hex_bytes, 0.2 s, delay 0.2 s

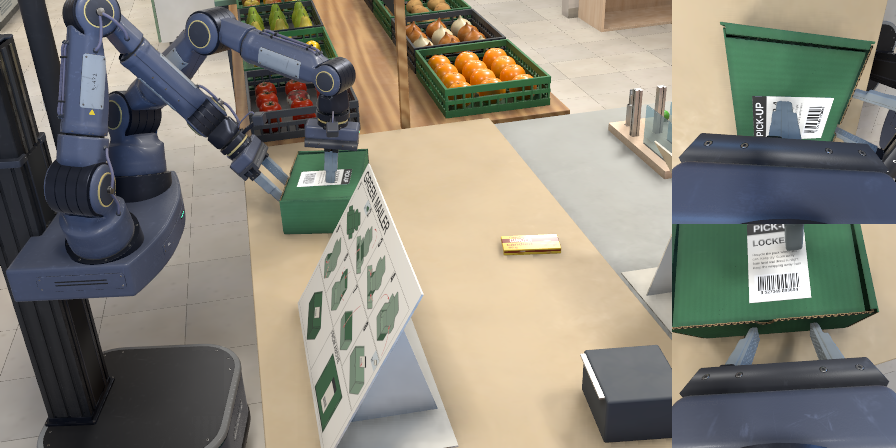R -190 797 1693, 64 77 -7, -11 0 -99, 70. L -78 766 1659, -12 99 1, -99 -13 10, 0. Base. Camera 859, -4 47 88, 100 9 0

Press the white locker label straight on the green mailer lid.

8008008008008008005DB7FA934840800800800FFF800800800
